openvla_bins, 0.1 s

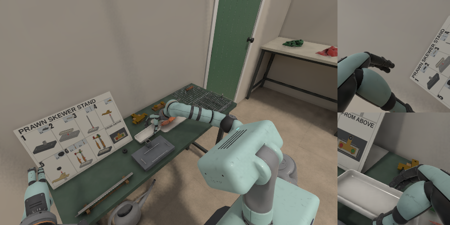R -106 94 955, -32 90 31, -71 -44 55, 54, tips 13 0 105, 20 67 105, 5 67 105. L -332 200 437, -55 21 81, 29 96 -5, 81, tips 13 10 103, 20 -89 104, 5 -89 105. Base. Camera 727, -2 -78 -63

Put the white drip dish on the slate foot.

128 128 128 128 128 128 125 128 128 128 128 128 128 128 128 128 128 128 128 128 128 128 255 128 128 128 128 128 128 128 128 128 128 128 128
